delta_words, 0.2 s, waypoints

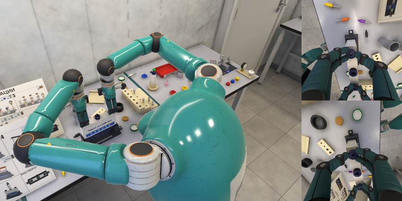R -162 752 758, 0 100 0, 46 0 -89, 13, tips 0 -15 145, 12 15 146, -12 16 146. L -274 752 673, 0 100 -1, -47 1 88, 14, tips 0 16 146, 12 -15 147, -12 -15 147. Base. Camera 924, 3 67 74, 100 -4 0

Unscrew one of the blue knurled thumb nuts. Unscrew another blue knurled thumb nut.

R up 1 ccw 29 close 13t500516493i500489496m500489496 L left 1 up 1 ccw 29 close 14t500486494i500512495m500510496 B500500500
